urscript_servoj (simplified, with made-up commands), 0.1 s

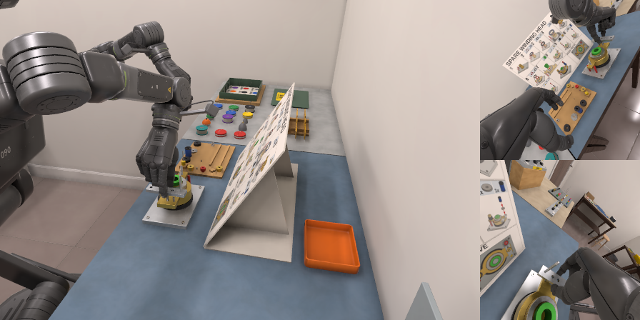R joints 127 3 -121 85 115 -105 168, 470 -79 93, 0 -3 -100, -19 -98 3, 8, tips 16 30 124, 15 61 126, 7 45 62, -10 43 56, -22 42 51. L joints 92 76 -60 121 94 -75 11, 434 275 161, 0 0 -100, -81 58 0, 61, tips 15 -9 124, 24 -85 126, 6 -85 125, -10 -40 66, -21 -40 59. Torso joints 192. Base. Camera 619 -703 533, 2 87 -50, 100 -1 3
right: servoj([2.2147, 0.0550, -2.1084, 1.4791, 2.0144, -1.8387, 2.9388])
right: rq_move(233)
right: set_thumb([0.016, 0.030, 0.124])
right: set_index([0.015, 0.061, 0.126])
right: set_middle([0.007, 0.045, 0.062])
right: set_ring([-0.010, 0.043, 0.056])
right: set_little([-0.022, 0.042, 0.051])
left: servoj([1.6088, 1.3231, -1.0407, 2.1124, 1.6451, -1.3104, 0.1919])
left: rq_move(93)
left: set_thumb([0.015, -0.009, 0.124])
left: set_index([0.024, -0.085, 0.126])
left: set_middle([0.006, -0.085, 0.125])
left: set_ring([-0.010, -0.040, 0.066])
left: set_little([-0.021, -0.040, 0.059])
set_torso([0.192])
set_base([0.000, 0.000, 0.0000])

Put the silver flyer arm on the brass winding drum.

right: servoj([2.2146, 0.0533, -2.1064, 1.4875, 2.0015, -1.8341, 2.9240])
right: rq_move(255)
right: set_thumb([0.017, 0.046, 0.120])
right: set_index([0.018, 0.045, 0.121])
right: set_middle([0.006, 0.045, 0.062])
right: set_ring([-0.011, 0.044, 0.056])
right: set_little([-0.021, 0.041, 0.051])
left: set_little([-0.022, -0.040, 0.059])
